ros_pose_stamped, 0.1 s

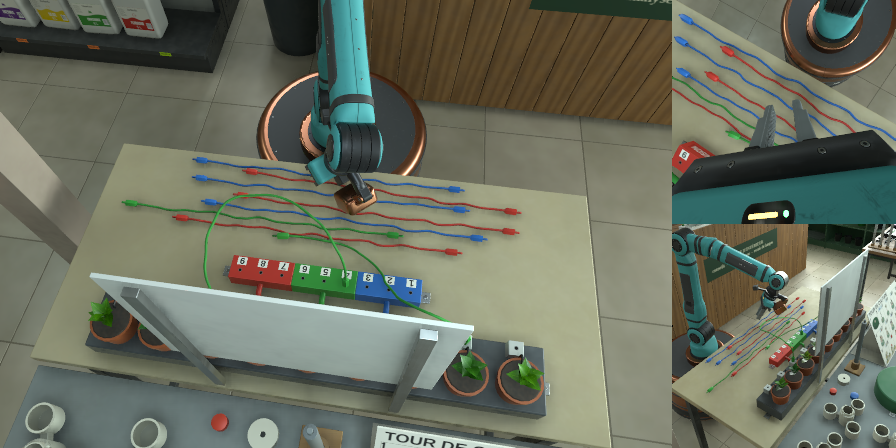R 517 54 116, -36 -33 -87, -68 73 1, 25. Camera 1138 201 1023, -48 -10 -87, -17 99 -2
pose: {position: {x: 0.5173, y: 0.0543, z: 0.1157}, orientation: {x: 0.357, y: -0.899, z: 0.091, w: 0.237}}
gripper: {position: 0.0245}

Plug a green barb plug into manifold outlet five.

pose: {position: {x: 0.5410, y: -0.0027, z: 0.0889}, orientation: {x: 0.455, y: -0.852, z: 0.122, w: 0.227}}
